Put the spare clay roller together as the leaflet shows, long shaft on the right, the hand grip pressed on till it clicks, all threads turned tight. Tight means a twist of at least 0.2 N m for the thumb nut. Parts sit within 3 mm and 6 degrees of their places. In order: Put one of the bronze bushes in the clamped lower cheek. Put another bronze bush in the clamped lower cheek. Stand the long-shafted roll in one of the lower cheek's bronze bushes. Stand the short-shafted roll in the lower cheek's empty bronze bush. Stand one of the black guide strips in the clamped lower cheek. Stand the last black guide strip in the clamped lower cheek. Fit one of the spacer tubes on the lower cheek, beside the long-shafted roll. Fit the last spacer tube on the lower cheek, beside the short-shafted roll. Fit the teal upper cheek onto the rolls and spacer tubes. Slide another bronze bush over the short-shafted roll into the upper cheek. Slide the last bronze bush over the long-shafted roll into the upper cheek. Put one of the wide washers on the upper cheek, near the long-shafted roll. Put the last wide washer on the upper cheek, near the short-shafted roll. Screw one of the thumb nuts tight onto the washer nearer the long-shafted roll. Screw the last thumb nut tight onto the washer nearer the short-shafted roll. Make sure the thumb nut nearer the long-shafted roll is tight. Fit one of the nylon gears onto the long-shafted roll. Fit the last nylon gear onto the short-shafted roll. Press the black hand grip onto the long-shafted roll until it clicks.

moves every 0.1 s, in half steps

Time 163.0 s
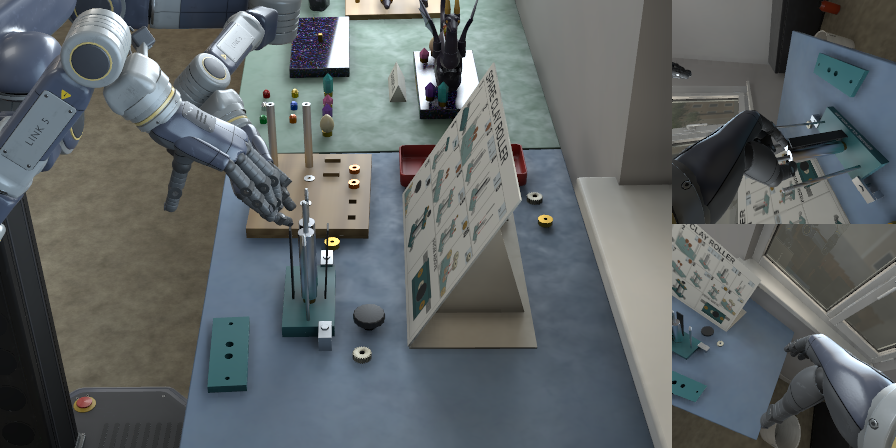C534 R462678522500600500600500499096t515488623i521606624m504606625r487607622l472604602e384683513 L475733600569572496505501600015t515474624i515432625m506456574r490460566l479461559e466697702

hold
hold
hold
hold
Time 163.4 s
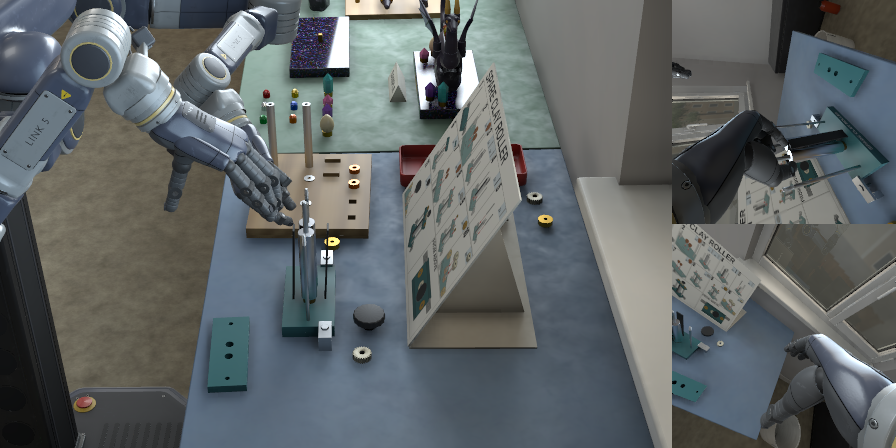C534 R462678522500600500600500499096t515488623i521606624m504606625r487607622l472604602e384683513 L475733600569572496505501600015t515474624i515432625m506456574r490460566l479461559e466697702

hold
hold
L504500502
L511502503
L510504501
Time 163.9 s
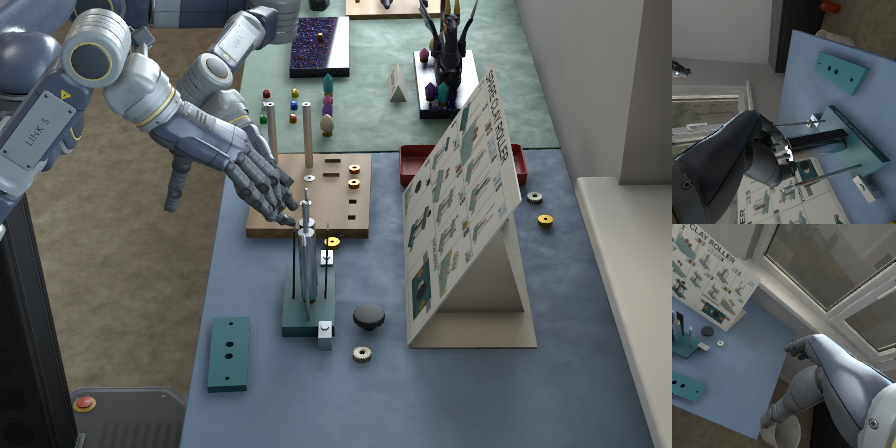C534 R462678522500600500600500499096t515488623i521606624m504606625r487607622l472604602e384683513 L476733600569572496505501600015t515474624i515432625m506456574r490460566l479461559e466697703

L503504501
L498504501
hold
hold
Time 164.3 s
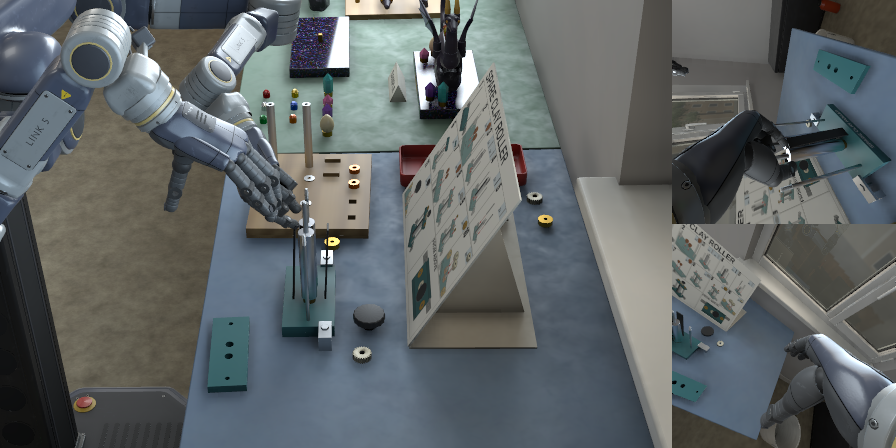C534 R462678522500600500600500499096t515488623i521606624m504606625r487607622l472604602e384683513 L477734600569572496505501600015t515474624i515432625m506456574r490460566l479461559e466697703

L498500504
hold
hold
L498500501
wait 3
L497498502
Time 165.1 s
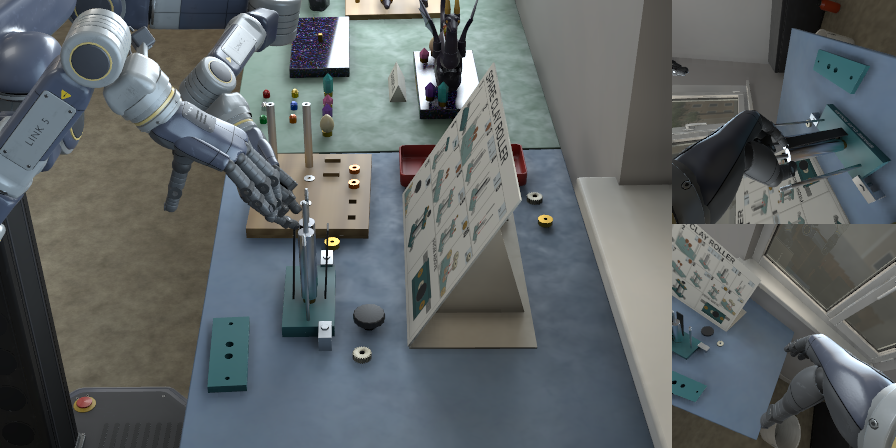C534 R462678522500600500600500499096t515488623i521606624m504606625r487607622l472604602e384683513 L477735600569572496505501600015t515474624i515432625m506456574r490460566l479461559e466698703

L495498503e502492499
L492500502
L492500502
L491498501
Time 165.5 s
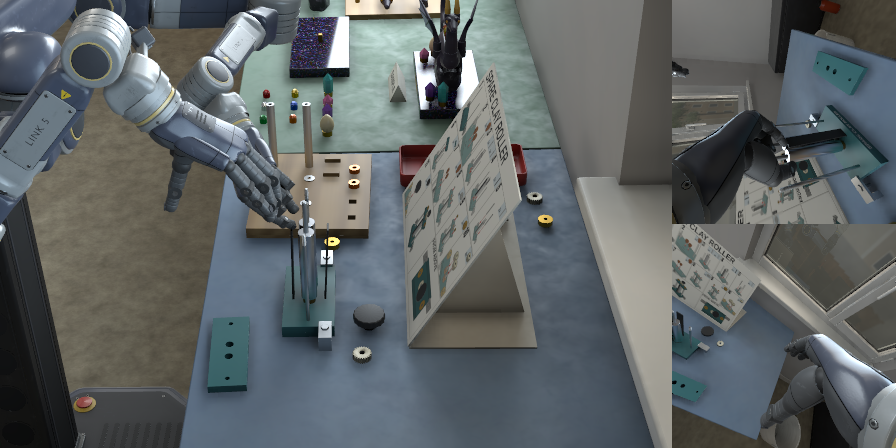C534 R462678522500600500600500499096t515488623i521606624m504606625r487607622l472604602e384683513 L476735600569572496505501600015t515474624i515432625m506456574r490460566l479461559e466697703

L491498501
L490500504
L492500502
L494500501i501500500
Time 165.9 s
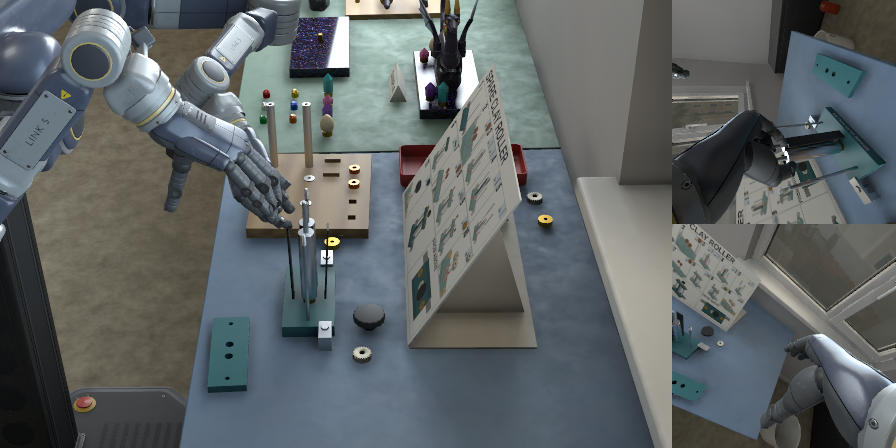C534 R462678522500600500600500499096t515488623i521606624m504606625r487607622l472604602e384683513 L474735600569572495505501600015t515474624i515432625m506456574r490460566l479461559e466697702

L494498501
hold
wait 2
Li499500500
hold
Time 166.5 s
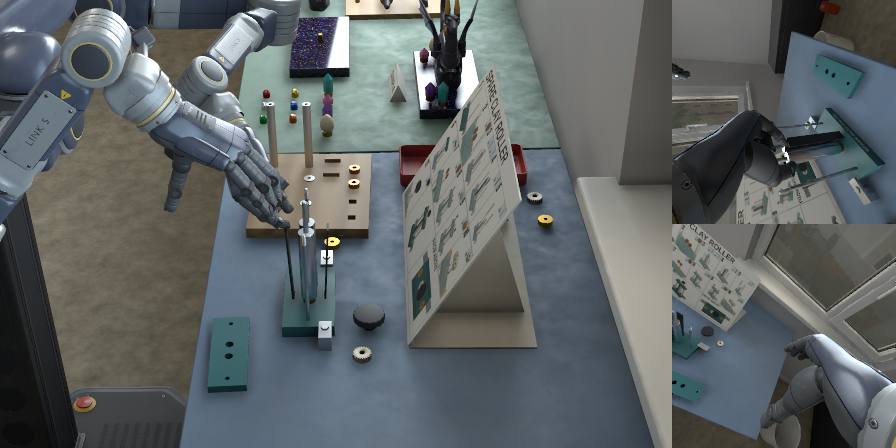C534 R462678522500600500600500499096t515488623i521606624m504606625r487607622l472604602e384683513 L474734600569572495505501600015t515474624i515432625m506456574r490460566l479461559e466697702

hold
L497498502i500501500
L497496502
hold
L499496503
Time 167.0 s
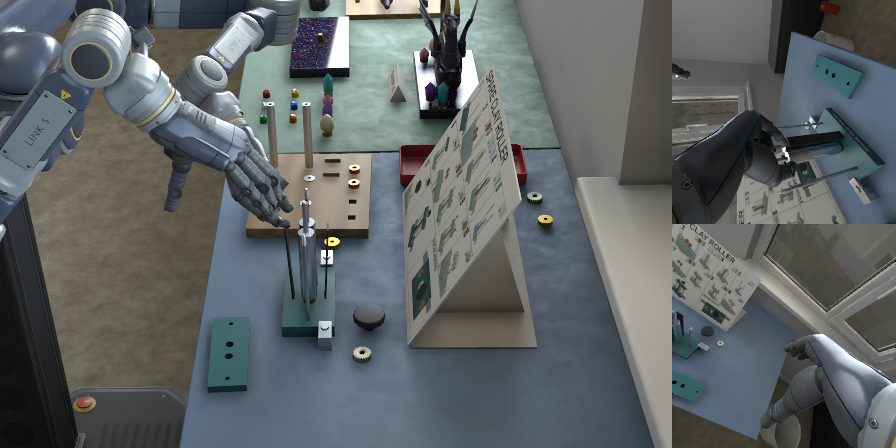C534 R462678522500600500600500499096t515488623i521606624m504606625r487607622l472604602e384683513 L474734600569572496505501600015t515474624i515433625m506456574r490460566l479461559e466697702

L499496503
L498494501
L497494502
L497496502
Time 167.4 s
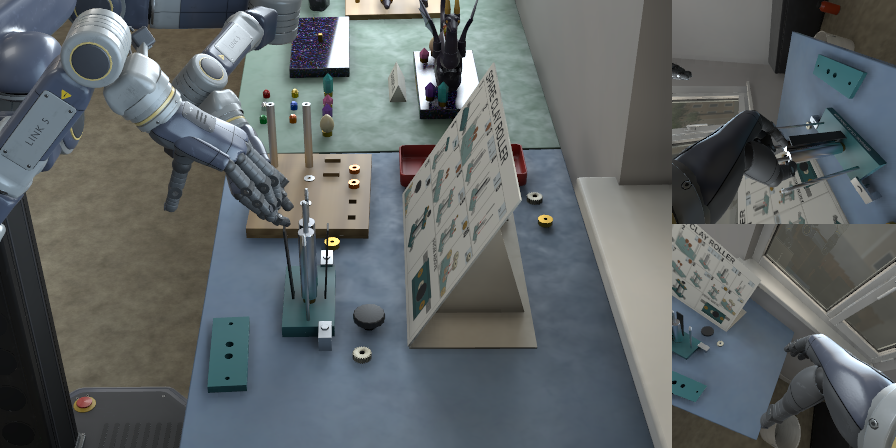C534 R462678522500600500600500499096t515488623i521606624m504606625r487607622l472604602e384683513 L474733600569572496505501600015t515474624i515433625m506456574r490460566l479461559e466697702

hold
hold
L489498502
L480500503
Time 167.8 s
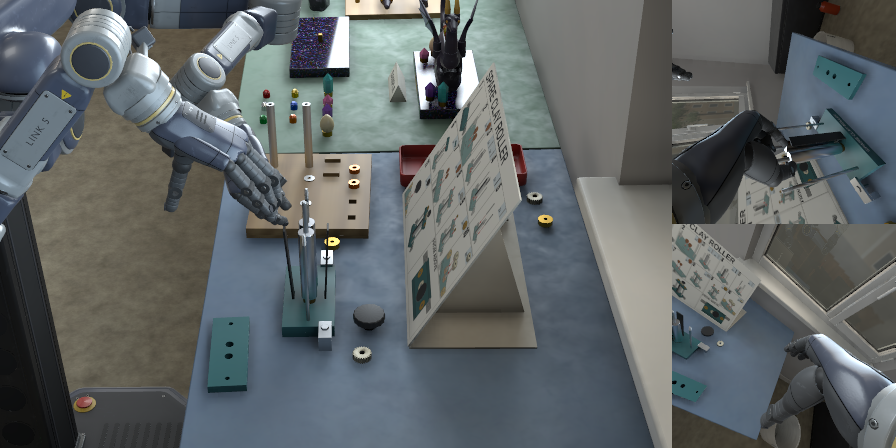C534 R462678522500600500600500499096t515488623i521606624m504606625r487607622l472604602e384683513 L472733600569572495505501600015t515474624i515433625m506456574r490460566l479461559e466697702

L479508501
L484516501
L492518502
L499516503
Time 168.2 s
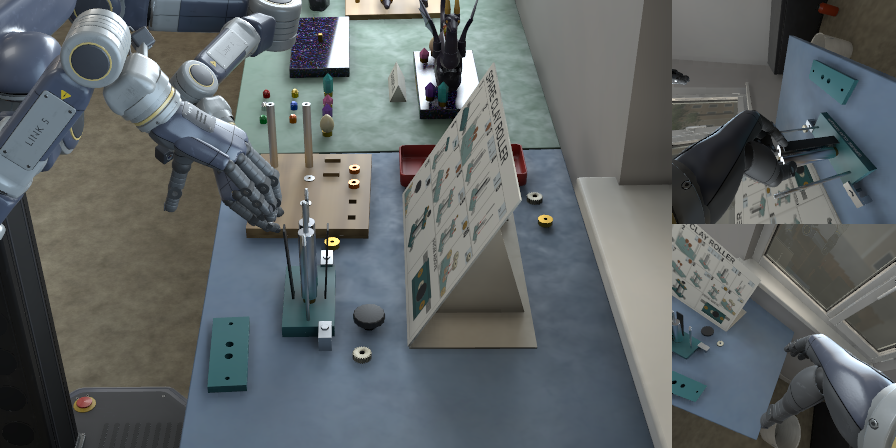C534 R462678522500600500600500499096t515488623i521606624m504606625r487607622l472604602e384683513 L470736600569572496505501600015t515474624i515433625m506456574r490460566l479461559e466699701

L504510502
L504502502
hold
L501498502
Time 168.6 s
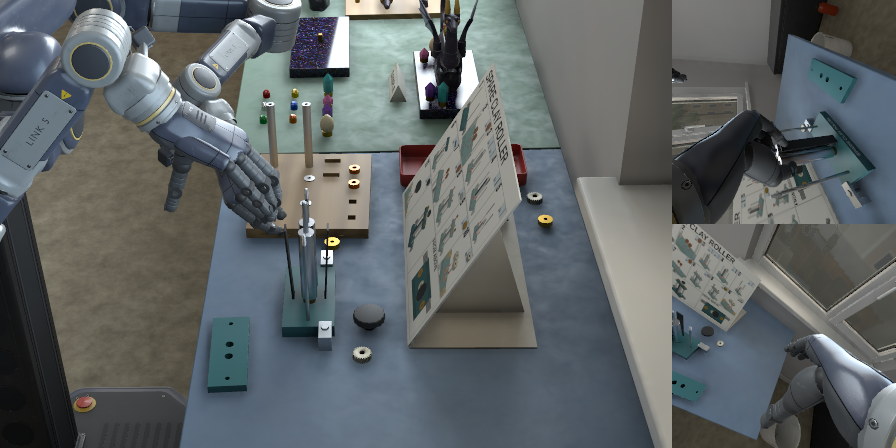C534 R462678522500600500600500499096t515488623i521606624m504606625r487607622l472604602e384683513 L471737600569572496505501600015t515474624i515433625m506456574r490460566l479461559e465700701

L501498502
L501498502
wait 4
L499500503
hold
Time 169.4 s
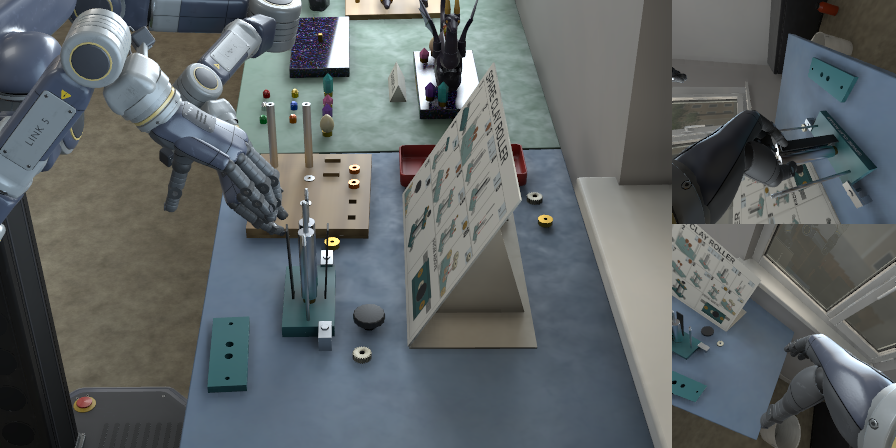C534 R462678522500600500600500499096t515488623i521606624m504606625r487607622l472604602e384683513 L471737600569572496505501600015t515474624i515433625m506456574r490460566l479461559e465700701

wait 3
L499498503
hold
hold
L500498500
hold
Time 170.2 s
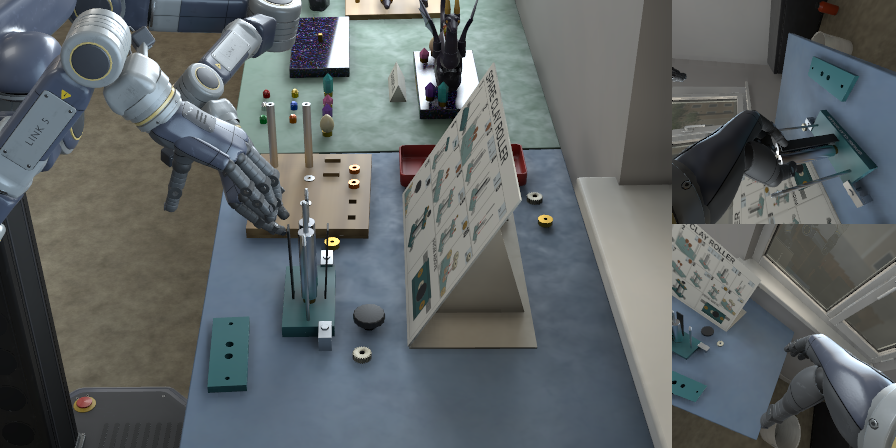C534 R462678522500600500600500499096t515488623i521606624m504606625r487607622l472604602e384683513 L472737600569572496505501600015t515474624i515433625m506456574r490460566l479461559e465700702

hold
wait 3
L497500502
hold
hold
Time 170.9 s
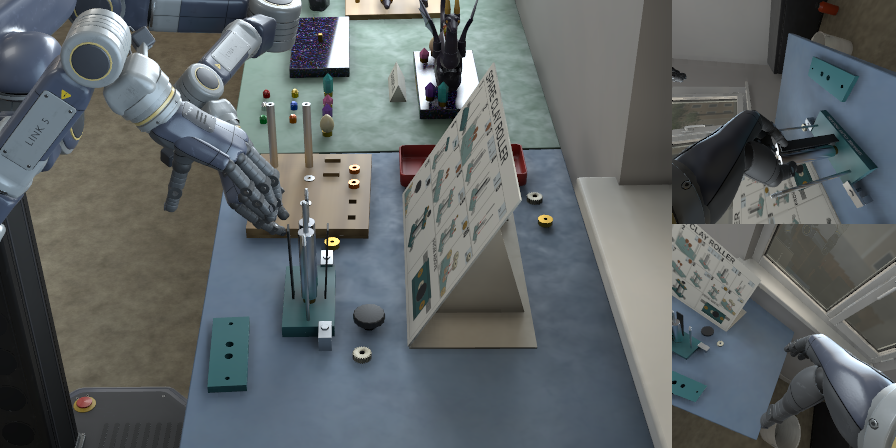C534 R462678522500600500600500499096t515488623i521606624m504606625r487607622l472604602e384683513 L472737600569572496505501600015t515474624i515433625m506456574r490460566l479461559e465700701

L497498502
hold
L497498502
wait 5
L499500503
hold
hold
L499498503
hold
L501498502
hold
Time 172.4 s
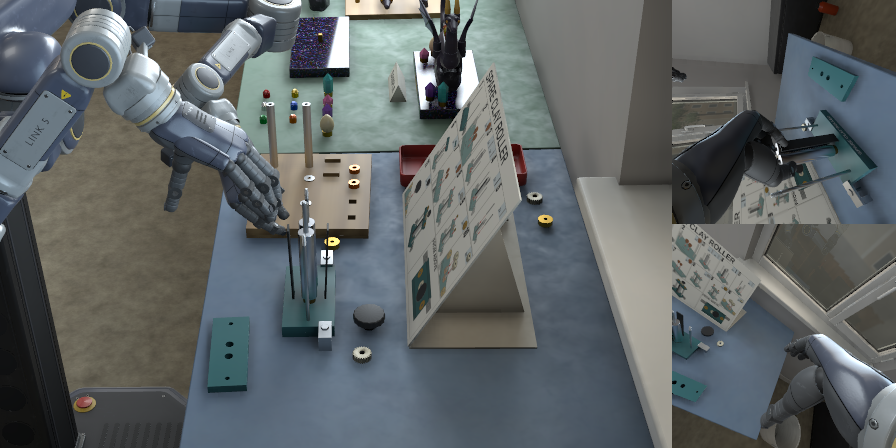C534 R462678522500600500600500499096t515488623i521606624m504606625r487607622l472604602e384683513 L472737600569572496505501600015t515474624i515433625m506456574r490460566l479461559e465700702

hold
hold
hold
L499500503
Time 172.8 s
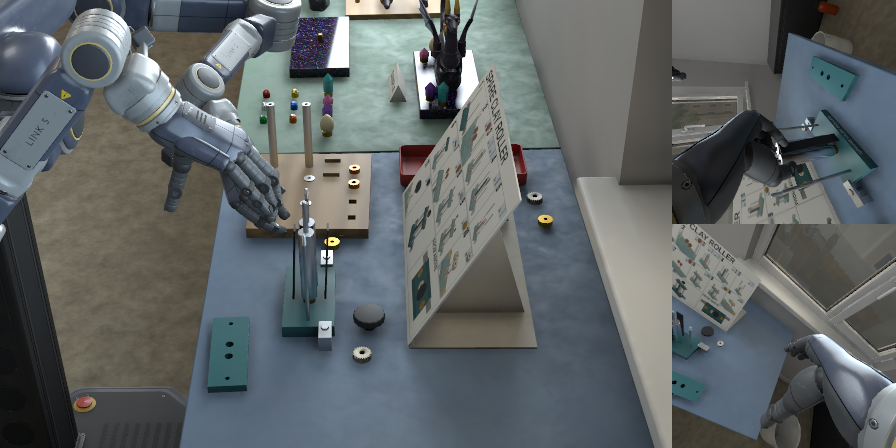C534 R462678522500600500600500499096t515488623i521606624m504606625r487607622l472604602e384683513 L472737600569572496505501600015t515474624i515433625m506456574r490460566l479461559e465700702

hold
hold
L498498501
hold
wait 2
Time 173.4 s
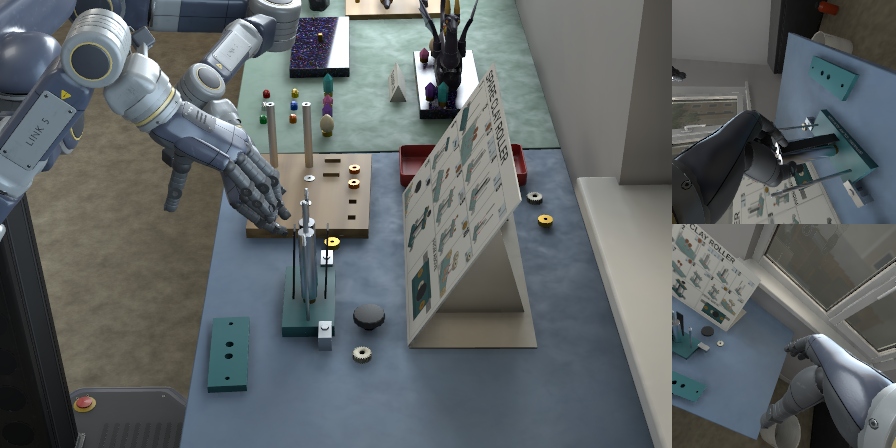C534 R462678522500600500600500499096t515488623i521606624m504606625r487607622l472604602e384683513 L472737600569572496505501600015t515474624i515433625m506456574r490460566l479461559e465700702

L498500492e503494489
L497500480e504492476
L501502476
L508502479
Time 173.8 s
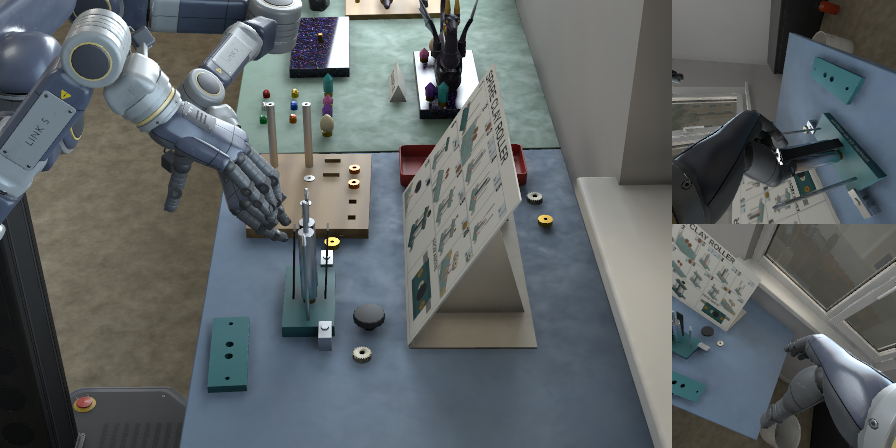C534 R462678522500600500600500499096t515488623i521606624m504606625r487607622l472604602e384683513 L473738596569572496505501600015t515474624i515433625m506456574r490460566l479461559e466699698

L513500487
L515498498
L514498503
L509498504
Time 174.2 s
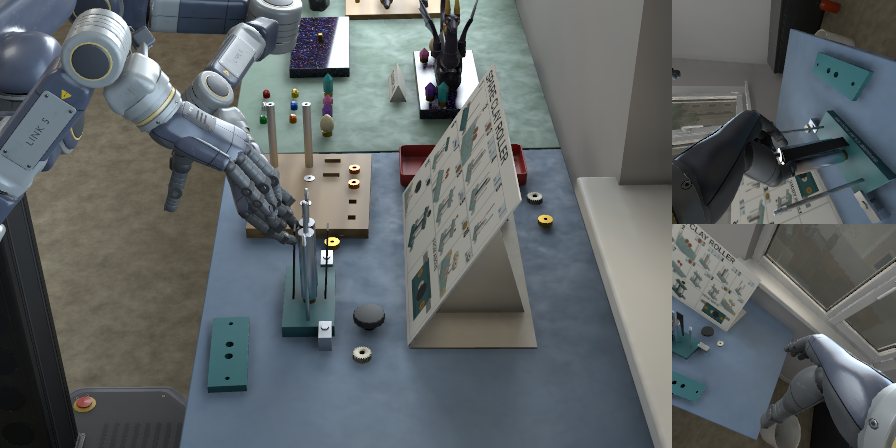C534 R462678522500600500600500499096t515488623i521606624m504606625r487607622l472604602e384683513 L476738595569572496505501600015t515474624i515433625m506456574r490460566l479461559e466699697

L504498502
hold
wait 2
Lt500496500i500505500
hold
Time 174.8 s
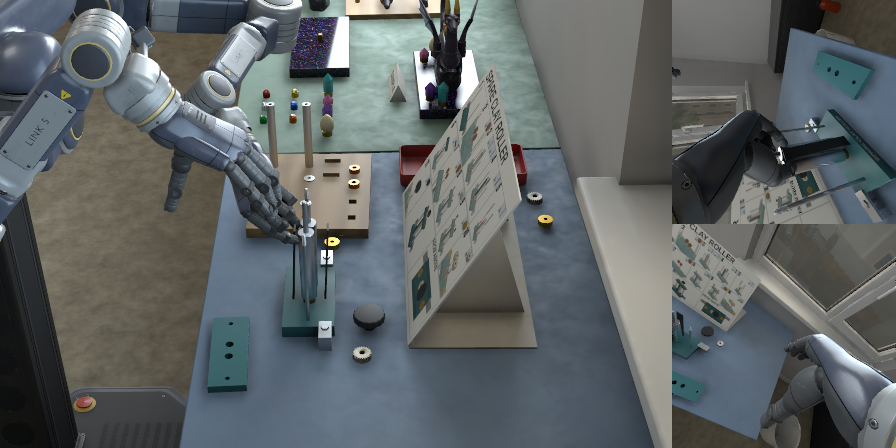C534 R462678522500600500600500499096t515488623i521606624m504606625r487607622l472604602e384683513 L477738595569572496505501600013t515473624i515434626m506456574r490460566l479461559e466699698

Lt500496500
Lt500496499i500504499m500500499r500500499
Lt500495499i501505499m500500497r500500497l500500498
Lt500496499
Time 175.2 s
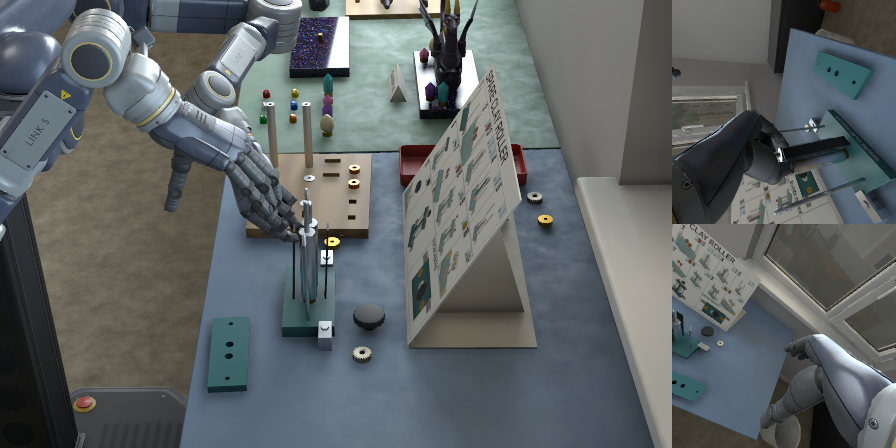C534 R462678522500600500600500499096t515488623i521606624m504606625r487607622l472604602e384683513 L477738595569572496505501600008t515470624i516438625m506456572r490460564l479461558e466699698

Lm500500497r500500497l500500497
Lm500500497l500499498
Lr499499498
Ll500499499
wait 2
L496498500
L491498501500500496500
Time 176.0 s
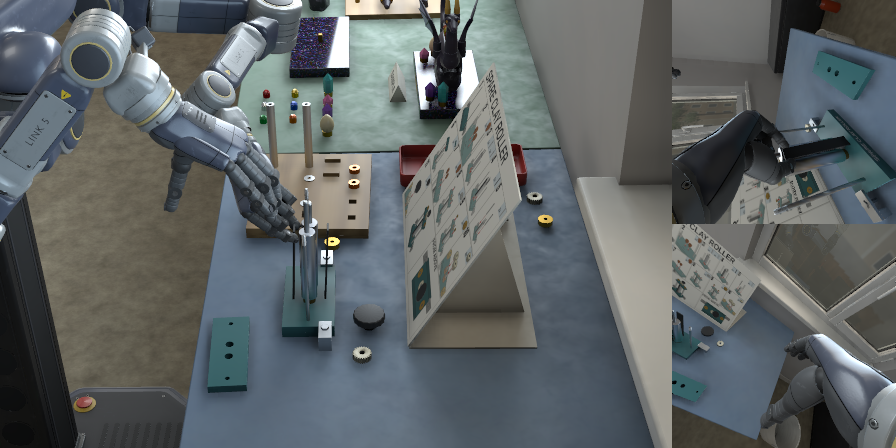C534 R462678522500600500600500499096t515488623i521606624m504606625r487607622l472604602e384683513 L477738594569572496505501600008t515470624i516438625m506456569r490459561l478460555e466699697

L489498502500500493500
L490496504500500493500
L492496502
L494496501501500497500
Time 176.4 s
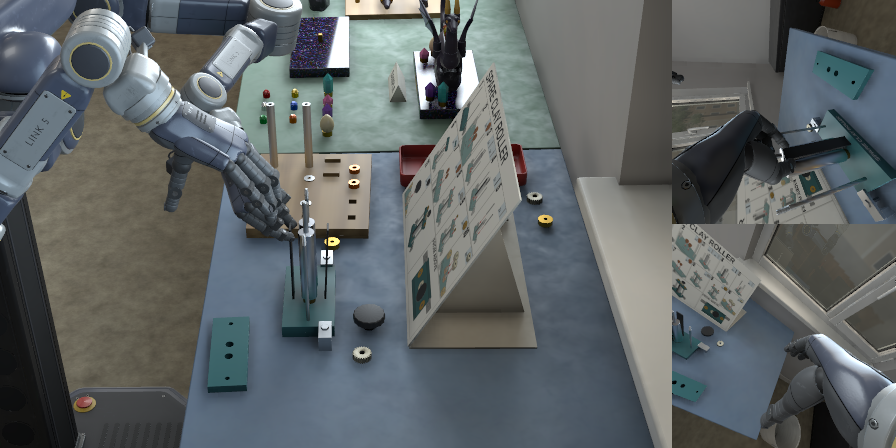C534 R462678522500600500600500499096t515488623i521606624m504606625r487607622l472604602e384683513 L475737595572569496505501600008t515470624i516438625m506456569r490459561l478460555e466699697

hold
hold
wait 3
L498500504
L498502504497500499500
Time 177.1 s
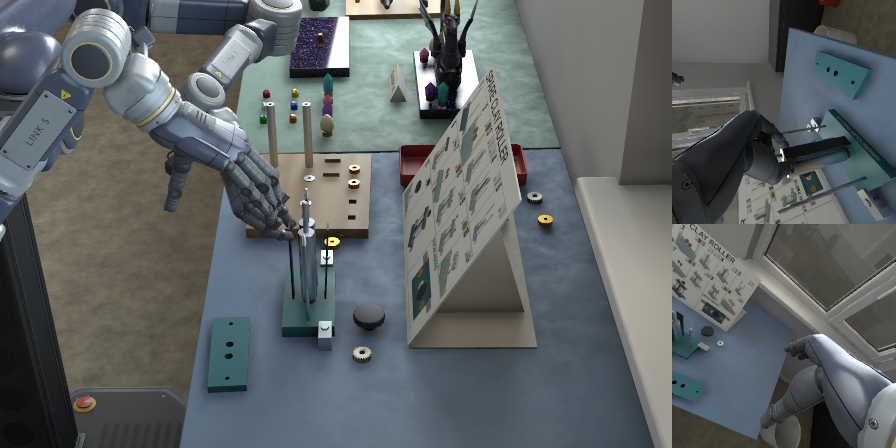C534 R462678522500600500600500499096t515488623i521606624m504606625r487607622l472604602e384683513 L475737595573568496505501600008t515470624i516438625m506456569r490459561l478460555e466699696

L498502504
L498502504
hold
hold
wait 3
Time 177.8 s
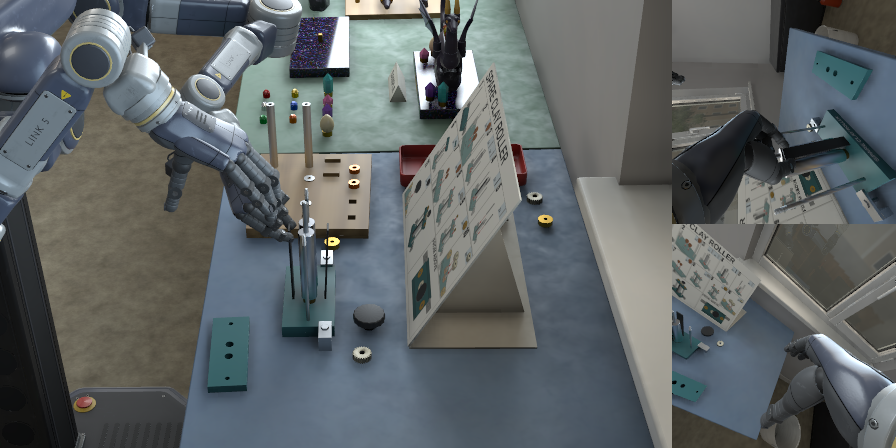C534 R462678522500600500600500499096t515488623i521606624m504606625r487607622l472604602e384683513 L475738595573568495505502600008t515470624i516438625m506456569r490459561l478460555e466700697

Lt501498500i500502500
Lt500499500i500501500
Lt500502500i500499500
Lt500503500i500497500
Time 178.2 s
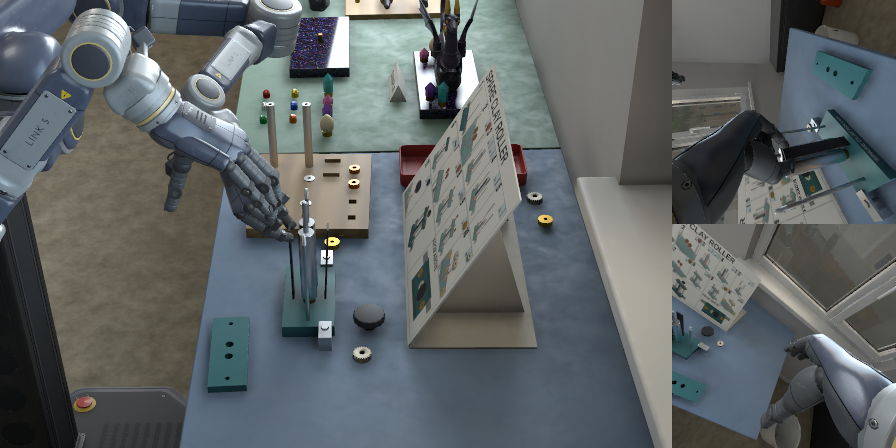C534 R462678522500600500600500499096t515488623i521606624m504606625r487607622l472604602e384683513 L475738595573568495505502600009t516471624i516437626m506456569r490459561l478460555e466700697

Lt500504500i500496500
Lt500502500i500496500m500500501r500500501l500500501
Lm500500502r500500502l500500502
Li499499500m500501503r500501503
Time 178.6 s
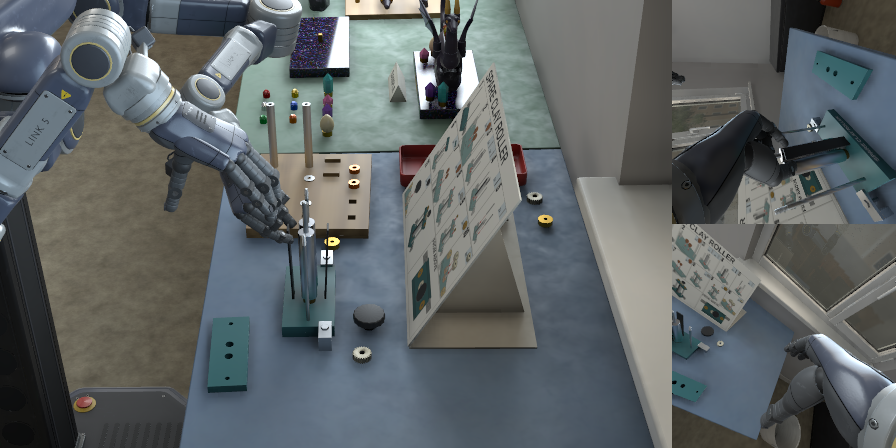C534 R462678522500600500600500499096t515488623i521606624m504606625r487607622l472604602e384683513 L475738595573568495505502600014t516474624i516433626m506456570r490459562l478460556e466700697

Lm500501503r500501503l500500502
Lm500500502r500500502
Lm500500502r500500502
Lm500499502l501501501
hold
L498494501
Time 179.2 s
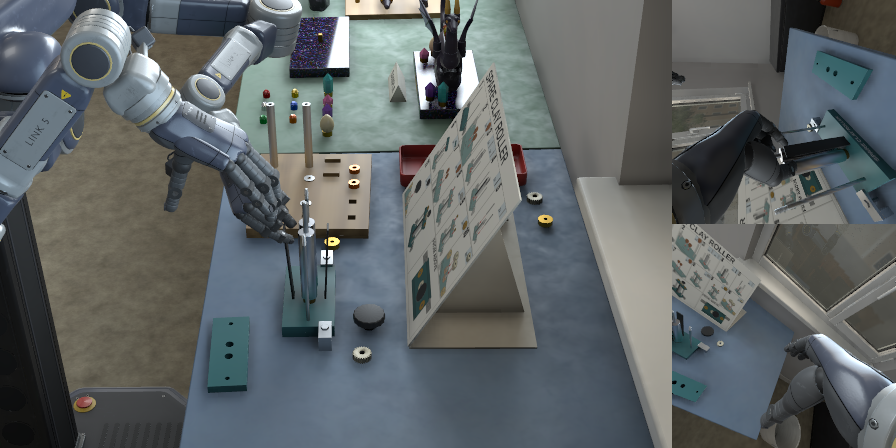C534 R462678522500600500600500499096t515488623i521606624m504606625r487607622l472604602e384683513 L475738595573568495505502600014t516474624i515432626m506456574r490460566l479461559e466700697

L497484502l500500501
L497474502
L497470502
L494470501e505476497
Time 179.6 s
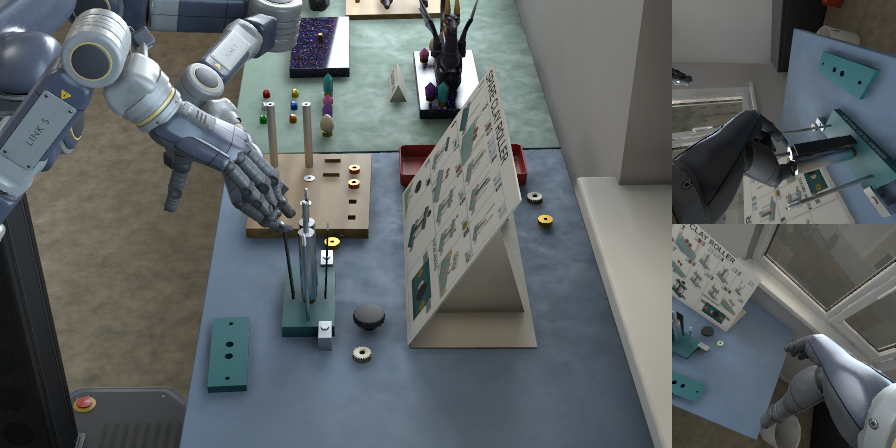C534 R462678522500600500600500499096t515488623i521606624m504606625r487607622l472604602e384683513 L475732595573568495505502600014t516474624i515432626m506456574r490460566l478460560e466698697

L490474499
L494478499
L504480502
L506484506
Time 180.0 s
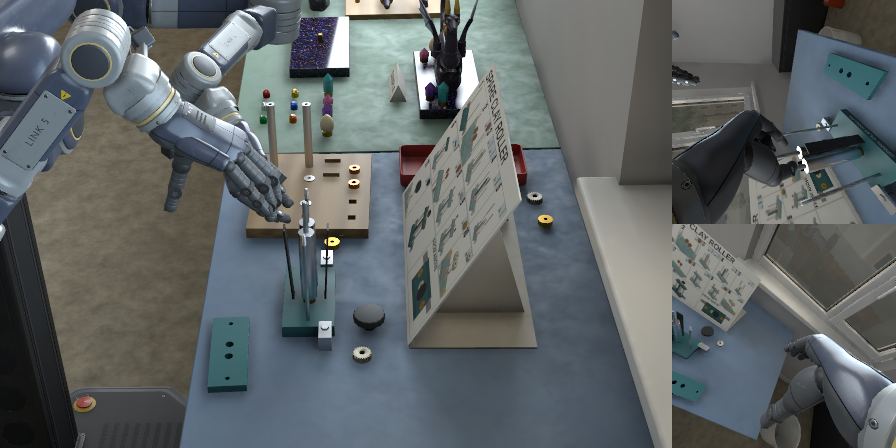C534 R462678522500600500600500499096t515488623i521606624m504606625r487607622l472604602e384683513 L475728595573568495505502600014t516474624i515432626m506456574r490460566l478460560e467694696

hold
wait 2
Lt499501500i500499500
Lt499505501i500494501m499500504
Lt499516502i501482502m499498520
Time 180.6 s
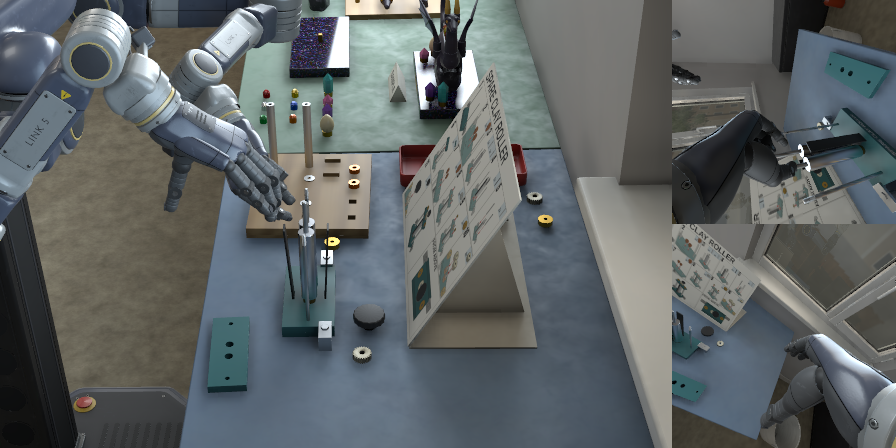C534 R462678522500600500600500499096t515488623i521606624m504606625r487607622l472604602e384683513 L475727595573568495505502600017t515475625i515430626m506456575r490460566l478460560e467693696

Lt500528501i504473501m498477542
Lt501531498i507474498m498445544
Lt501522496i506481496m501447527
Li505490497m502462507
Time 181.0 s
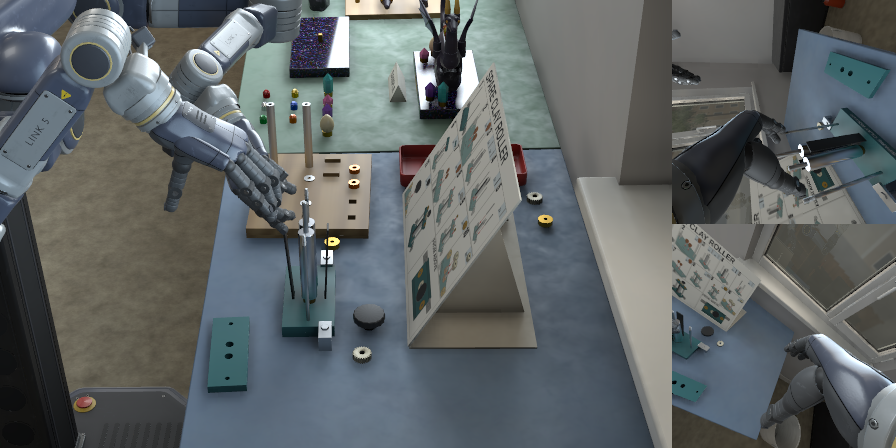C534 R462678522500600500600500499096t515488623i521606624m504606625r487607622l472604602e384683513 L475727595573568495505502600087t515508624i521402627m504410625r490460566l478460560e467693696

Lm502484500
hold
hold
hold
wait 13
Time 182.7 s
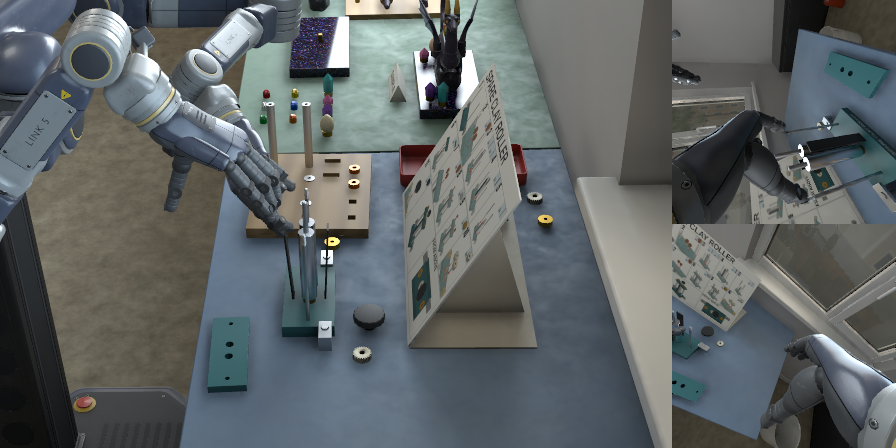C534 R462678522500600500600500499096t515488623i521606624m504606625r487607622l472604602e384683513 L475727595573568495505502600096t516512623i524398626m506394626r490460566l478460560e467693696

L490498513498498501500t499494502i500501500m500502500
L481496530496496505500t499482502i500509500m500510500
L473498556495490510500i500509500m500511500
L472500581495484515500t500488500m500511500e491514562
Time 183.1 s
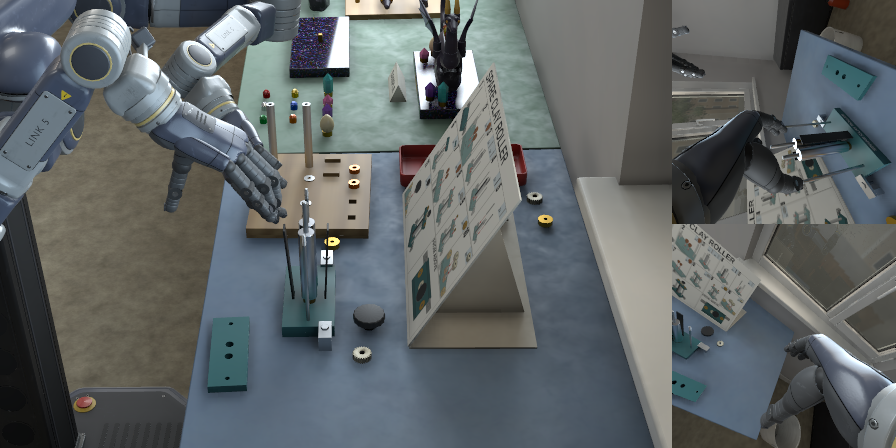C534 R462678522500600500600500499096t515488623i521606624m504606625r487607622l472604602e384683513 L471727604569572497499505600074t515495625i524408626m506404625r490460566l478460560e466695702

L482502598494480520500t500490500i500507499m500512500e482512581
L494502605491476524500t500488500i500509500m500512500e471514595
L504502603491474524500t500488500i500510500m500512500
L512502600492474526500t500490500i500511500m500512500
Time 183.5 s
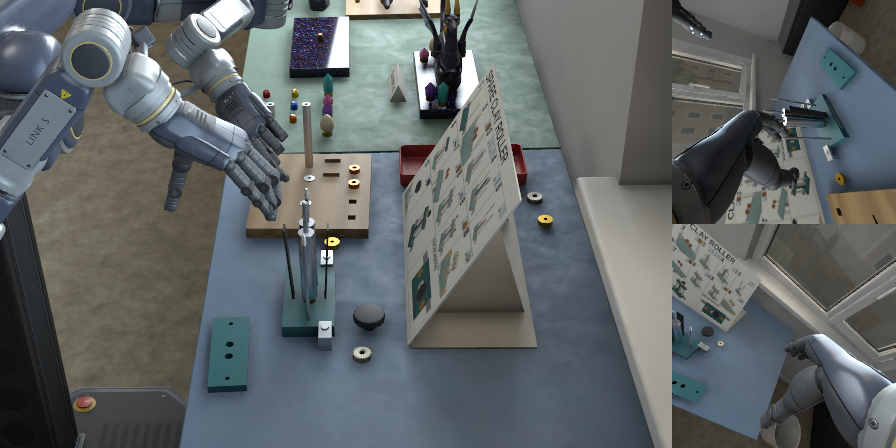C534 R462678522500600500600500499096t515488623i521606624m504606625r487607622l472604602e384683513 L470728626555583503481510598048t515482625i524418626m506419626r490460566l478460560e460699722

L517500597492474526500t500491500i500511500m500512500
L520498593492476526500t500498500i500512500m500511500e439510589
L520498591492476526500t500497500i500506500m500506500e435506582
L523498591491474524500t500499499i500502499m500501499e432506572
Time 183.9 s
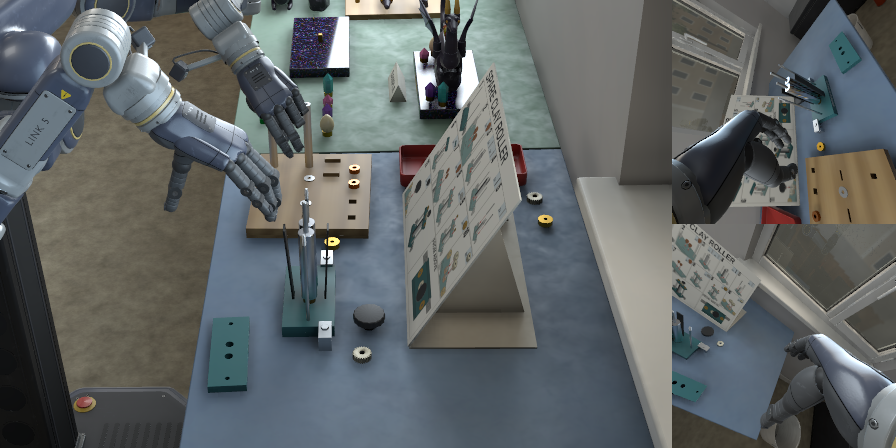C534 R462678522500600500600500499096t515488623i521606624m504606625r487607622l472604602e384683513 L474729647537593506461510591031t515477625i524430626m506431626r490460566l478460560e447702742

L523500594491474524500t501495499i500502499m500501499r500500498l501500498e427508564
L521500595492474526500t500499500r501500500l501500500e427510557
L520498598490474525500t500498500i500503500m500503500r500500499l501500499e423506550
L519498603491476524500m500502500r500500498l500500498e423508543
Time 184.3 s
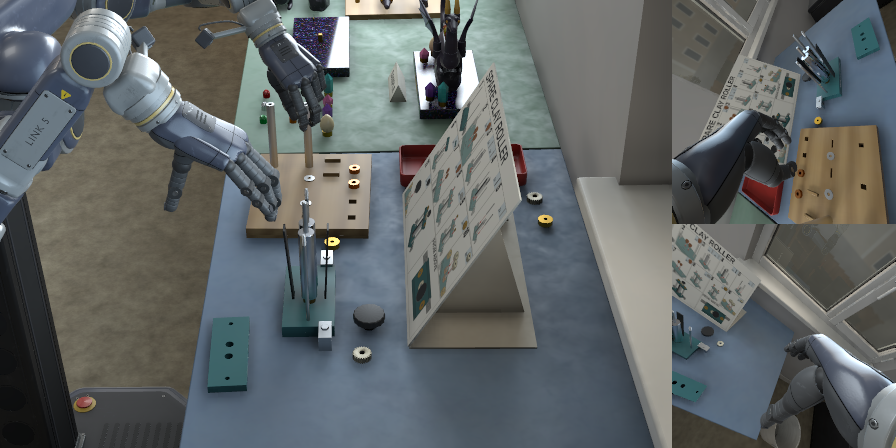C534 R462678522500600500600500499096t515488623i521606624m504606625r487607622l472604602e384683513 L478729668518598504442507581026t515474624i524433625m506433625r490460565l479460559e430704755

L514498607493478523500t500498499e425508534
L508498605492478521500t500501500i500499500m500499500r500500502l500500501e430506527
L502500588494482518500r500500502
L499502567497488511500r500500502
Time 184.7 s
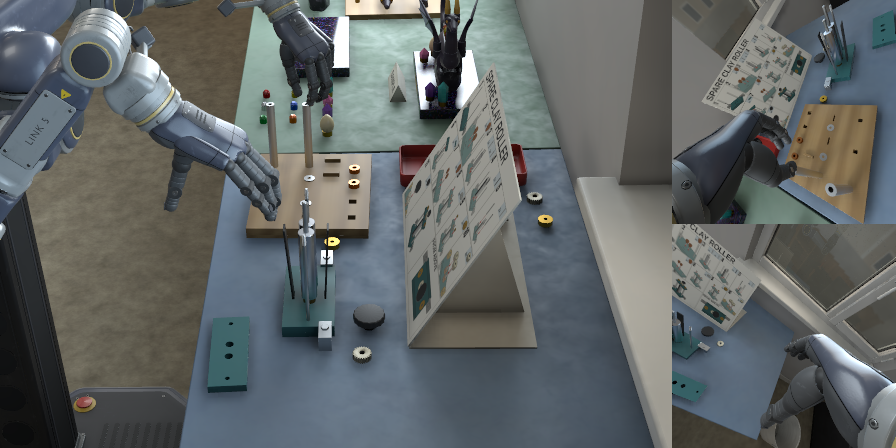C534 R462678522500600500600500499096t515488623i521606624m504606625r487607622l472604602e384683513 L480729688503600500430501572027t515474624i524432625m506432625r490460566l479460559e414706761

L498508539499494506500
L498514515
L498510504
hold
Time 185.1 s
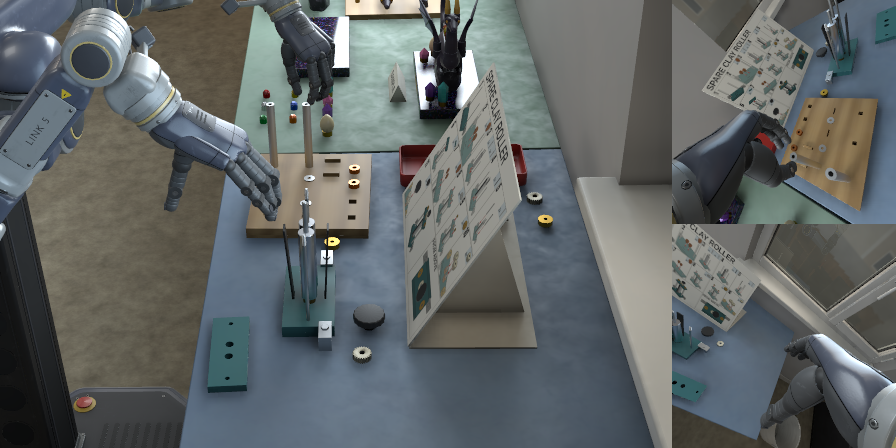C534 R462678522500600500600500499096t515488623i521606624m504606625r487607622l472604602e384683513 L479731692501600500429501570027t515474624i524432625m506432625r490460566l479460559e410708762

hold
hold
hold
L498508501
L497518502
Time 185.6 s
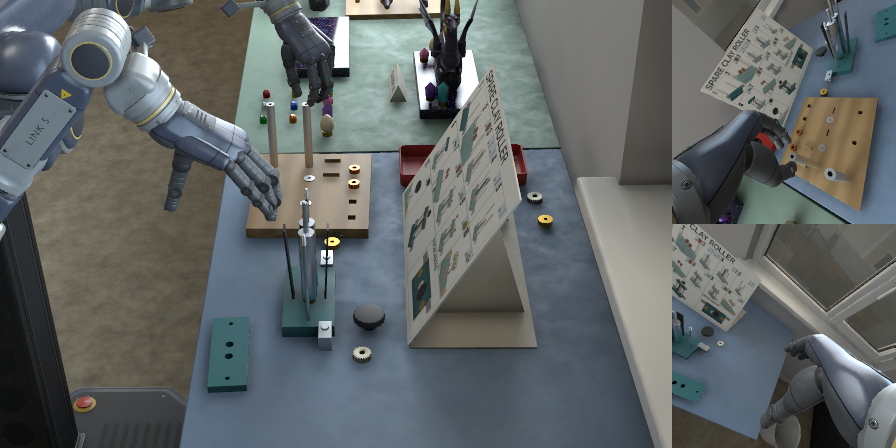C534 R462678522500600500600500499096t515488623i521606624m504606625r487607622l472604602e384683513 L479732692501600500429501570027t515474624i524432625m506432625r490460566l479460559e410708762

L497524502
L498524504t500496500i500503500m500503500
L497520502i500504500m500504500
L498514501t500496500i500504500
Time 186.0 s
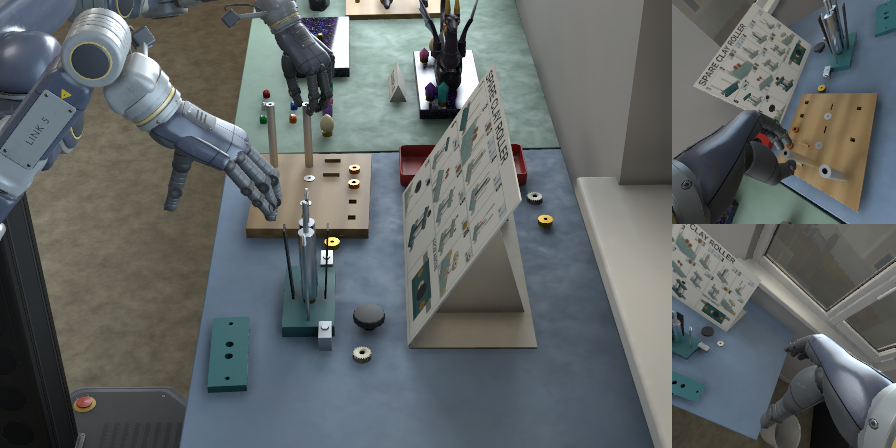C534 R462678522500600500600500499096t515488623i521606624m504606625r487607622l472604602e384683513 L479737692501600500429501570021t515471624i524435625m506435625r490460566l479460559e408712761

L498508501t500496500i500504500m500504500
Li500504500m500504500
Lt500497500i500504500m500504500
Lt500496500i500504500m500504500
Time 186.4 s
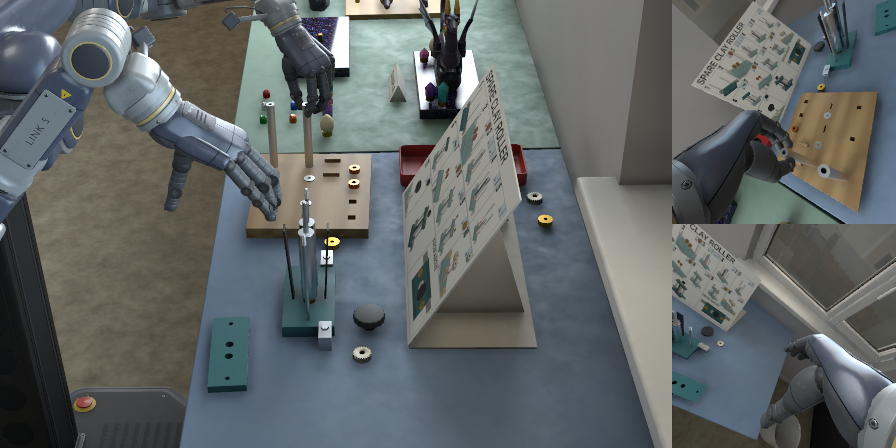C534 R462678522500600500600500499096t515488623i521606624m504606625r487607622l472604602e384683513 L479738692501600500429501570012t515467624i524440625m506440625r490460566l479460559e407713761

Li500504500m500504500
Lt500496500i500504500m500504500
Lt500501500i500505500m500499500
Lt500495498i500501499m500501499
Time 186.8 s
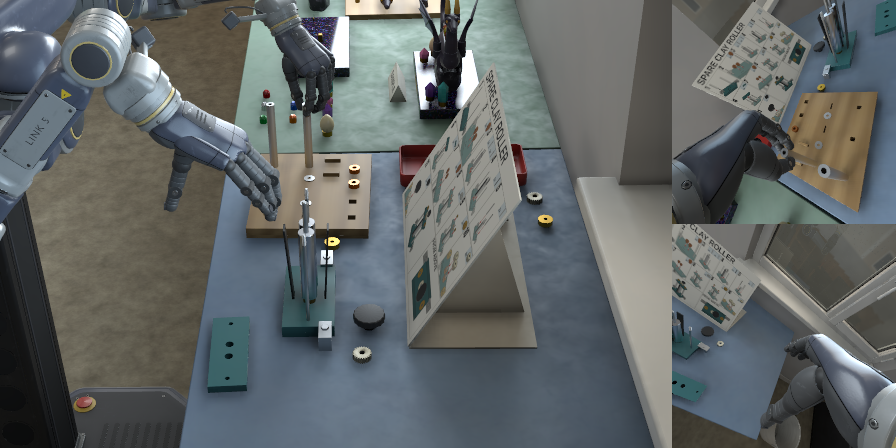C534 R462678522500600500600500499096t515488623i521606624m504606625r487607622l472604602e384683513 L479738692501600500429501570010t515467625i524444626m506441625r490460566l479460559e407712761

Lt501490497i499502498m500504498r500499498l500500498
Lt501489497r500500497
Lt501492498i499504499r500500497l501500497
L498492501r500500497
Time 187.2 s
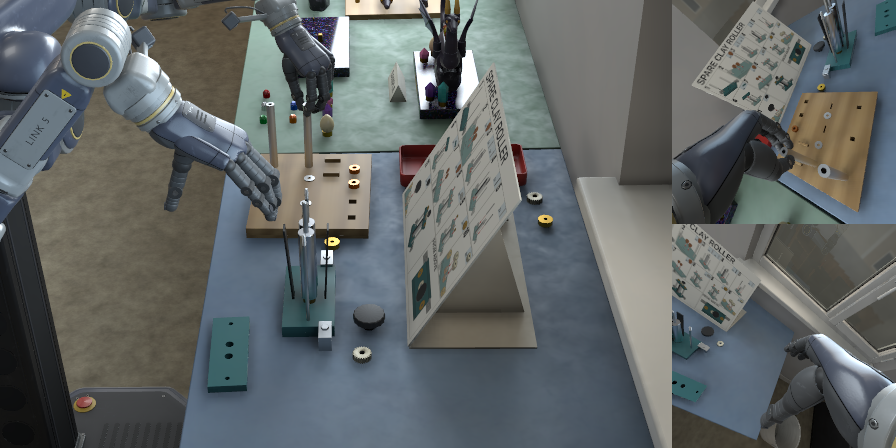C534 R462678522500600500600500499096t515488623i521606624m504606625r487607622l472604602e384683513 L479738692501600500429501570007t516464624i524442625m506442625r490460563l479460556e407713761

L498482501r500500497l501499498e506484506
L497476499t500492497r500500497l500500498
L496474498r500500497l500500498
L495478491t500491497l500500498
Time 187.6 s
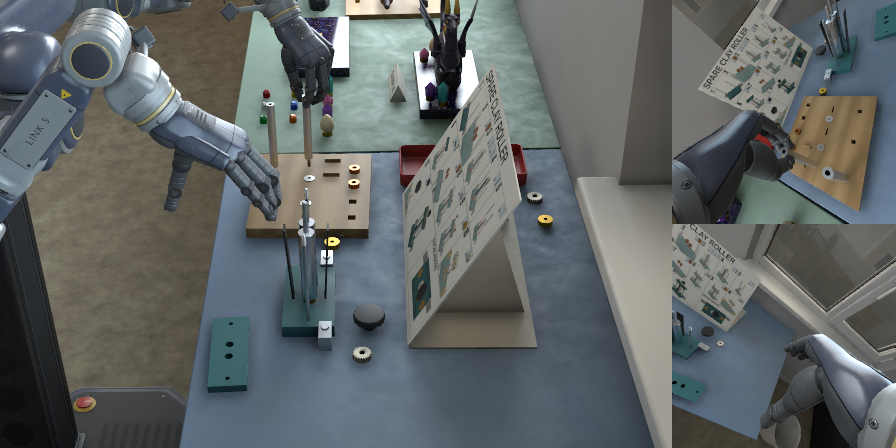C534 R462678522500600500600500499096t515488623i521606624m504606625r487607622l472604602e384683513 L479733692501600500429501570007t516464624i524443625m506442625r490460559l479460554e409709762

L490482480i499505498m500505498r500499497l500499498
L481482453l500499498
L472480428
L469478411r499499499l500499499e569468486
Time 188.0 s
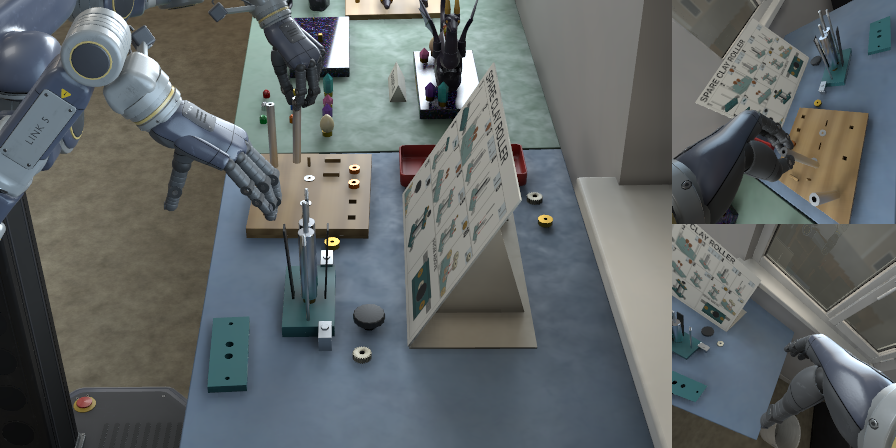C534 R462678522500600500600500499096t515488623i521606624m504606625r487607622l472604602e384683513 L475729679501600500429501570007t516464624i524443625m506442625r490459557l478459552e416707761

L470474406t500490497
L473472402r500499499
L474472401
L477470401t500489497i499505498m499506497r500498499e602454433
